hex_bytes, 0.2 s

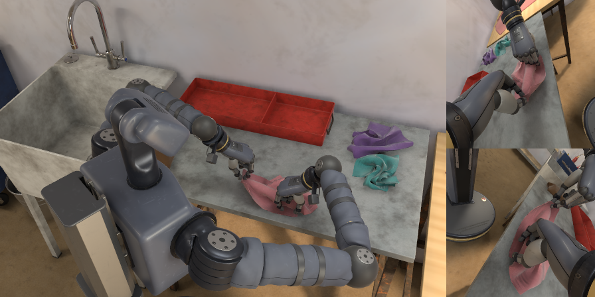R 136 1126 916, 2 100 0, -94 2 34, 16, tips 15 25 124, 15 68 125, 7 43 74, -10 40 66, -22 39 60. L -3 1059 1001, -1 100 0, -100 -1 -3, 0, tips 15 -40 123, 16 -55 124, 6 -45 63, -10 -43 56, -22 -42 51. Base. Camera 1141, -4 68 73, 100 6 0

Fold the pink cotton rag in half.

800800800800800800F6380987C7EC8037927EC8018007D88008007D88078027E4800800800800800800FFF800800800800800800800800800800800800800800800800800800
